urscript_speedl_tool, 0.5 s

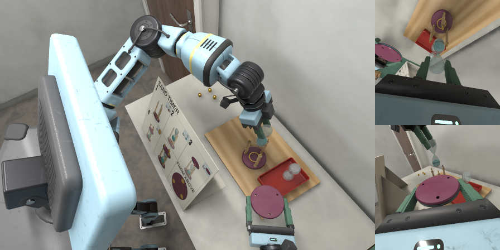R 167 711 129, 8 14 99, 100 1 -8, 95. L 178 634 333, 36 91 -21, 52 -1 85, 36. Base. Camera 886, -9 86 50, 100 10 0

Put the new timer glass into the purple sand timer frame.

speedl(in_tool([0.000, 0.000, 0.000, 0.00, 0.00, 0.00]), a=5) # right
rq_move(60) # right
speedl(in_tool([0.025, -0.002, 0.054, -0.01, 0.00, -0.03]), a=5) # left
rq_move(180) # left
set_base([0.000, 0.000, 0.000])
